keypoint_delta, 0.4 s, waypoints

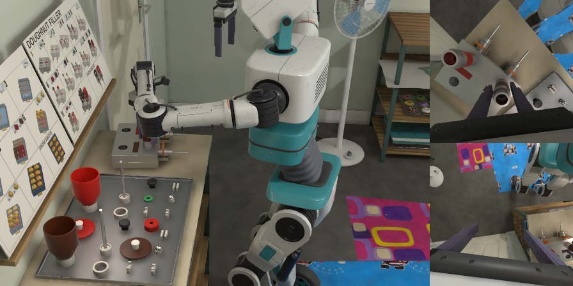R 44 830 2086, 0 100 0, -37 0 -93, 128. L -230 1029 1727, -1 100 1, 77 1 -64, 50. Base. Camera 1128, 0 52 85, 100 -1 0

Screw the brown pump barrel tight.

R500500500 L499501499474500531530500472 B500500500
